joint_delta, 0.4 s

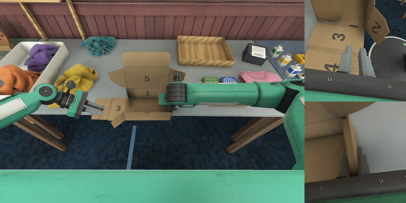R joints 69 33 -92 120 -139 86 -91, 521 -81 787, 45 1 -89, 1 -100 0, 9. L joints 32 70 -52 114 120 -52 107, 459 236 813, 1 -82 -57, -100 -1 0, 14. Torso joints 561. Base. Head 0 54. Camera 127 2 1343, 59 0 -81, 0 -100 0

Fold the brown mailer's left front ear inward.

R497501498496499495499496 L411595491625501601473500 B500500500
